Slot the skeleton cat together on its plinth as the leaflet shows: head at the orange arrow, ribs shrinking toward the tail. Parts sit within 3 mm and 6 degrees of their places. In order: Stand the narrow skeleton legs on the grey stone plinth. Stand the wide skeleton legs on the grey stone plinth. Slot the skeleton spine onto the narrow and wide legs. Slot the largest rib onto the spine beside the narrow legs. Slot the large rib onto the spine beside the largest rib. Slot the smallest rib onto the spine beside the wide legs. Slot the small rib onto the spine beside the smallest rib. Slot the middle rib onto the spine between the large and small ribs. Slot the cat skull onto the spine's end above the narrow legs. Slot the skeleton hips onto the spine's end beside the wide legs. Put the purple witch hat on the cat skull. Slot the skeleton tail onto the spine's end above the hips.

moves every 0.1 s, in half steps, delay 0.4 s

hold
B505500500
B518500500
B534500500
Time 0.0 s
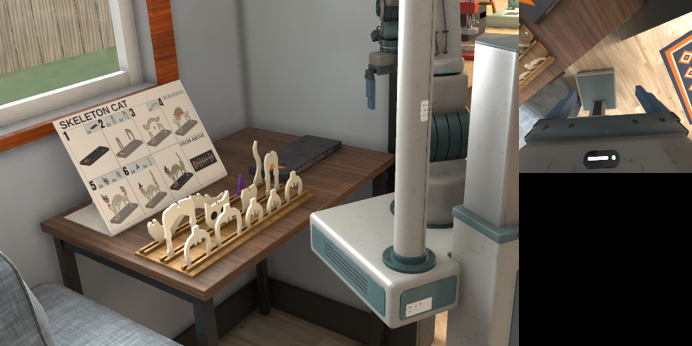C522 R576606610501600501593499536110e576500536

B544500500
B543500500
B532500500
hold
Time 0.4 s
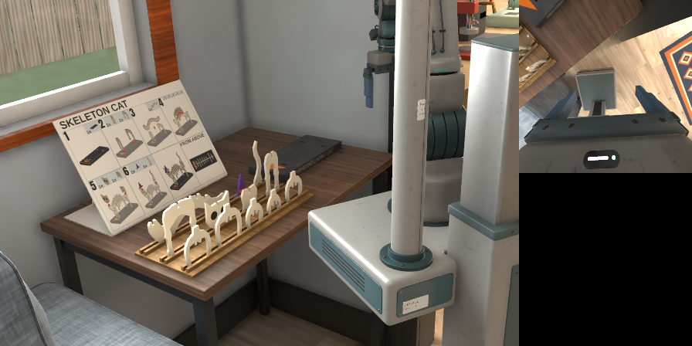C522 R575606614500600501593499536110e575500538

hold
hold
hold
hold
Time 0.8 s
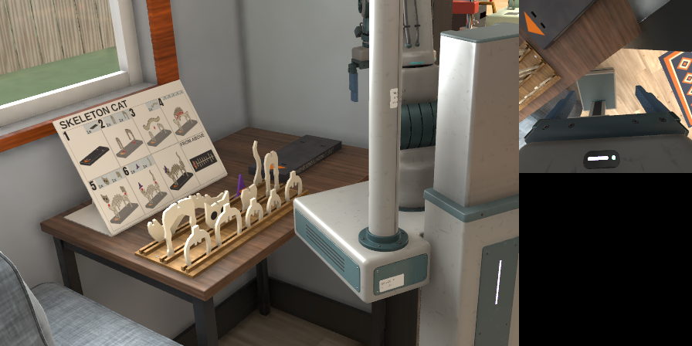C522 R569606629501600500593499536110e569500554

hold
hold
hold
R500524500500500500460
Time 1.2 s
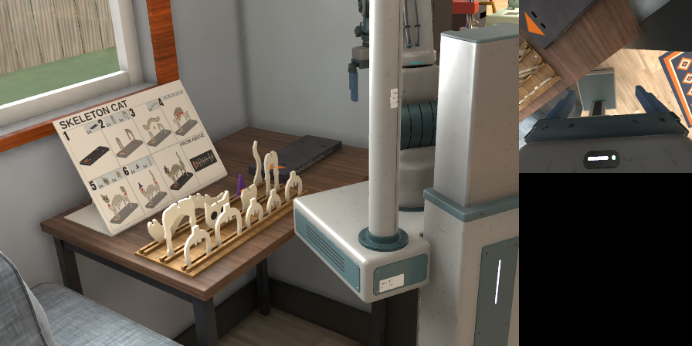C522 R569606629501600501593499536110e569500554

R500544498500502500460
R491534498500506500460
R478508492500514500460
R447490482500524500467
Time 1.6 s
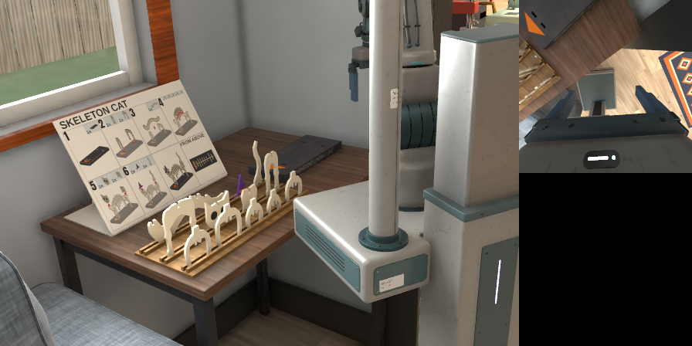C522 R569607628501600501593499536105e569500554

R419488473500534500500
R404496468500540500500
R402506466500540500500
R402512468498540500500
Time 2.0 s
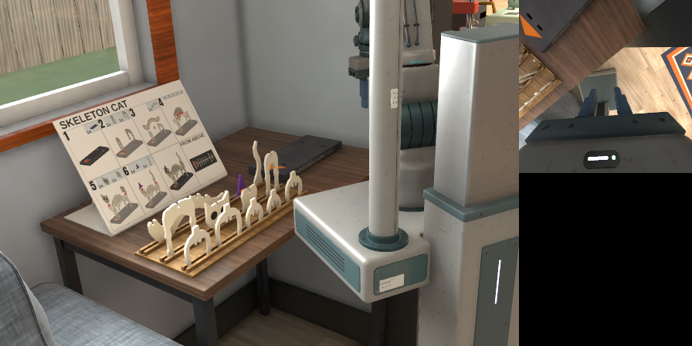C522 R566612627501600501596499529028e568501558

R402512468498540500500
R404512468500540500500
R404512468500540500500
R402512470500540502500
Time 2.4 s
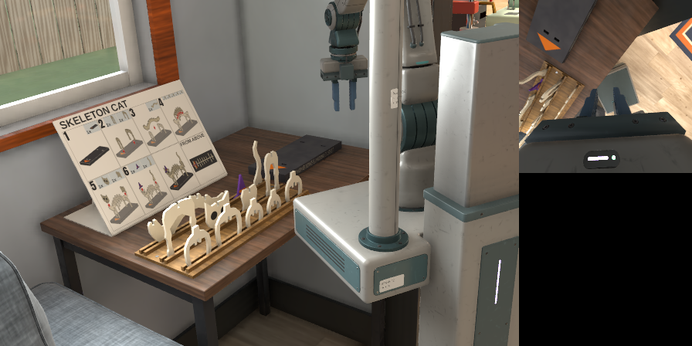C522 R546612621501600501600499502028e565500554

R402514470500540502500
R406516470498540500500
R413520470498538500500
R428528475500532500500
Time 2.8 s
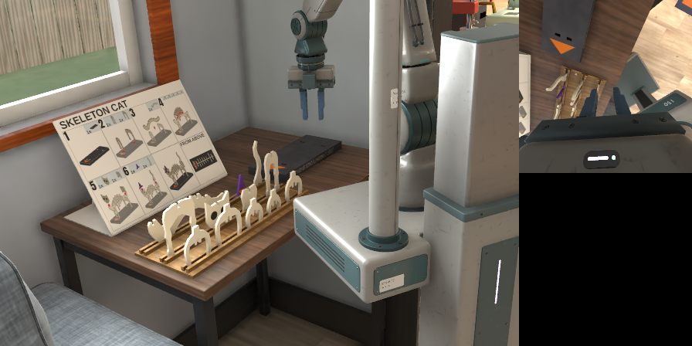C522 R525614615501600500596499473028e560501556

R446534482500524502500
R467536488500516502500
R485530495500510502500
R496522499500506500500
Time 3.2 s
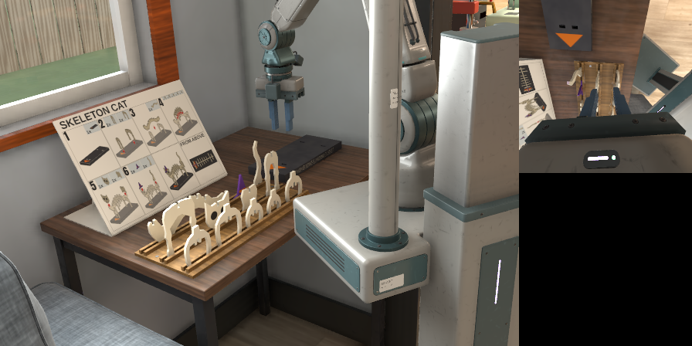C522 R505618609501600500585499447028e552503560

R500514500500504500500
hold
hold
hold
